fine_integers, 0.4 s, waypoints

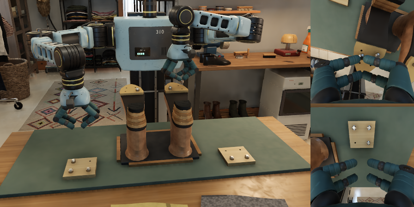R 542 -279 1004, -1 1 -100, 0 -100 -1, 18, tips 18 -17 109, 19 17 109, -19 17 109, -19 -17 109. L 413 60 1099, 0 0 -100, 26 -97 0, 4, tips 19 9 109, 19 -11 109, -19 -6 107, -19 6 107. Base. Camera 1311 -145 1383, -92 12 -37, 13 99 0
54206,-27900,100380,-31352,-32,203,1764,1825,-1683,10904,1857,1701,10919,-1857,1692,10923,-1857,-1732,10879,41323,6037,109861,31100,4084,2,371,1855,896,10943,1857,-1096,10937,-1857,-579,10724,-1857,583,10729,0,0,0

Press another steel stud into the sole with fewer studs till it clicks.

55791,-30277,91853,-31433,-49,10,1778,1824,-1678,10910,1857,1677,10930,-1857,1718,10937,-1857,-1741,10870,41339,6027,109838,31094,4083,-18,0,1854,312,10548,1857,-243,10367,-1857,-175,10428,-1857,178,10433,-5,-2,4
